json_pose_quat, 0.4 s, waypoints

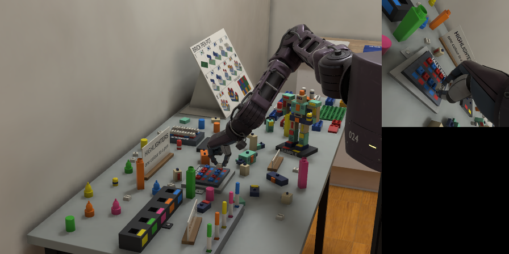R 216 -486 835, -20 -21 -96, 71 -70 0, 4, tips 12 27 105, 13 51 106, 6 37 54, -8 36 48, -18 34 44. Base. Camera 915 907 1519, -37 -86 -35, -92 40 1
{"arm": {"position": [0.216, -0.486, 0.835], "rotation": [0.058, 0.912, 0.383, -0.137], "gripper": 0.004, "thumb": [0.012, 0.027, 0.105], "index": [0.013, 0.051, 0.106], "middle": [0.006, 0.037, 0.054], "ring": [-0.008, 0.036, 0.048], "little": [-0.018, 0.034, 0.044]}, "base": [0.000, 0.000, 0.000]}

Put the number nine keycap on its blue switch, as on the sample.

{"arm": {"position": [0.220, -0.487, 0.835], "gripper": 0.000, "thumb": [0.013, 0.035, 0.102], "index": [0.014, 0.044, 0.103], "ring": [-0.009, 0.035, 0.048], "little": [-0.018, 0.035, 0.044]}}
